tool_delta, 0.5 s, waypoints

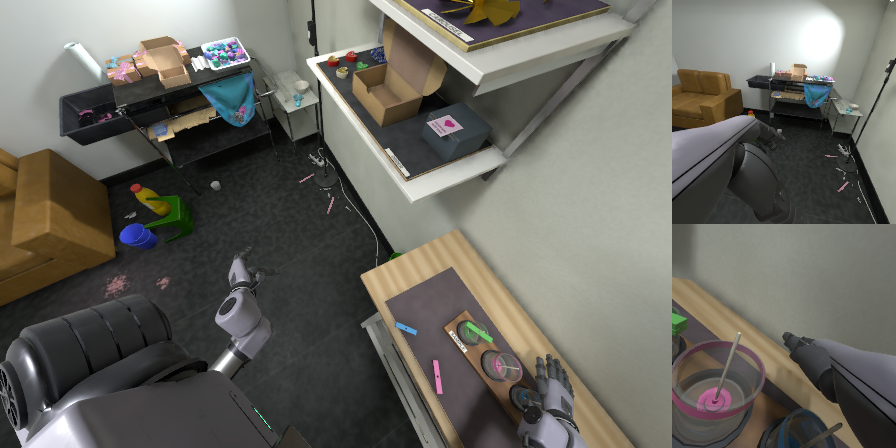R 592 841 -107, 2 98 20, 79 -14 59, 30, tips 56 104 74, 30 143 97, 5 154 102, -20 145 97, -44 122 86. L -235 685 222, 34 78 52, 83 1 -56, 96, tips 15 12 123, 26 -105 124, 5 -106 125, -16 -106 122, -40 -102 103. Base. Camera 903, 0 89 46, 100 0 0

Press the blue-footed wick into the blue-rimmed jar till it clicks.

R495490542500500500499t500499501i500500500m500500500r501499500l500500500 L500500500500500500500 B500500500
